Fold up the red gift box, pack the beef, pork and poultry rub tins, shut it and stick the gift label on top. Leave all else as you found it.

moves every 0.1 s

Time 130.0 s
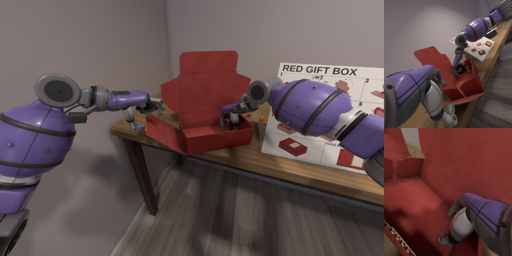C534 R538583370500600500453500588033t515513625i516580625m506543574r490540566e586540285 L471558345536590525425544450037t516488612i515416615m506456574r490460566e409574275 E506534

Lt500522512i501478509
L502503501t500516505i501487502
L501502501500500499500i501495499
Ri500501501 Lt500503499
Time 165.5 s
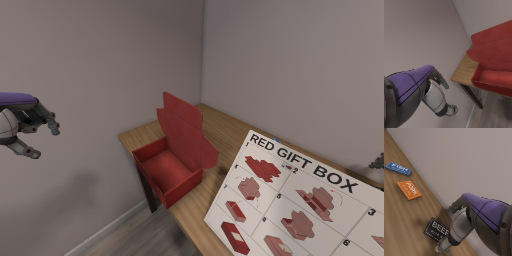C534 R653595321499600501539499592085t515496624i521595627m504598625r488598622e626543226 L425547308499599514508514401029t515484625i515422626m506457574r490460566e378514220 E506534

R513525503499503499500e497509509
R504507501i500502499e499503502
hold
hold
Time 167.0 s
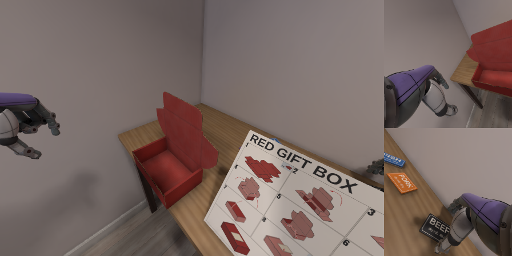C534 R657602322500600500542500591087t515496624i521598625m504598625r488598622e626542229 L425547308499599514508514401029t515484625i515422626m506457574r490460566e378514220 E506534

hold
Re501491502 L500499500
hold
Re500493500 L500500500
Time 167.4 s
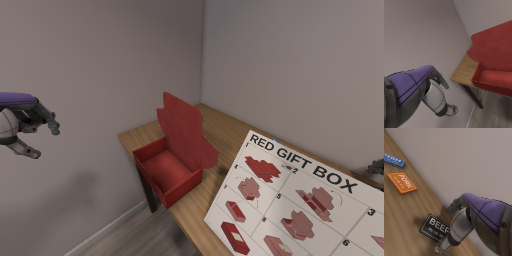C534 R657601322500600500542500591087t515496624i521598625m504598625r488598622e626538229 L425547308499599514508514401029t515484625i515422626m506457574r490460566e378514220 E506534

Re501492503
hold
Re501493503
hold
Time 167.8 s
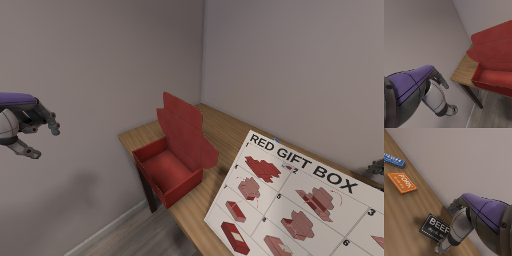C534 R657602322500600500542500591087t515496624i521598625m504598625r488598622e626536230 L425547308499599514508514401029t515484625i515422626m506457574r490460566e378514220 E506534

hold
Re501497502
hold
hold
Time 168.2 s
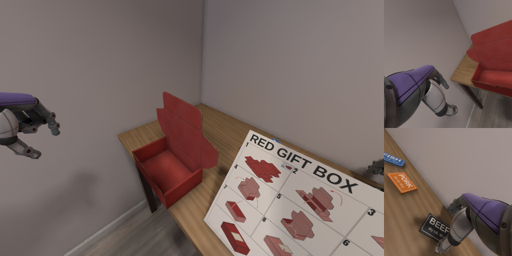C534 R657602322500600500542500591087t515496624i521598625m504598625r488598622e626534230 L425547308499599514508514401029t515484625i515422626m506457574r490460566e378514220 E506534

hold
R500515500500500501500t500503500i500496500m500497500r500497500
R499528500t500509500i500490500m500491500r500492500
R500528500t500512500i500487500m500488500r500488500
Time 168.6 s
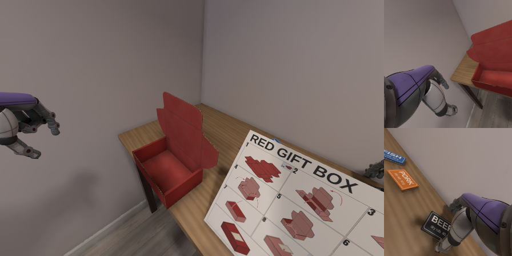C534 R657607322499600500542500591080t515499624i521593625m504594625r488595622e626535232 L425547308499599514508514401029t515484625i515422626m506457574r490460566e378514220 E506534

R500519501t500512500i500487500m500488500r500488500
R500509500t500511500i500494500m500489500r500488500
Rt500504500i500495500m500495500r500495500
Rt500503500i500496500m500496500r500496500
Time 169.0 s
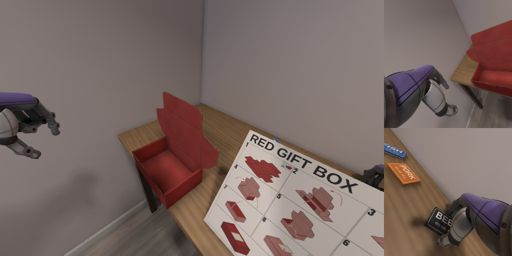C534 R656612322499600500542500591055t515511625i521582625m504581625r488581622e626536234 L425547308499599514508514401029t515484625i515422626m506457574r490460566e378514220 E506534

Rt500507500i500495500m500498500r500496500
R500500500t501524496i500488499m500494499r500495500
Rt503539490i500480497m500490498r500495499
Rt502539489i500480496r500494499
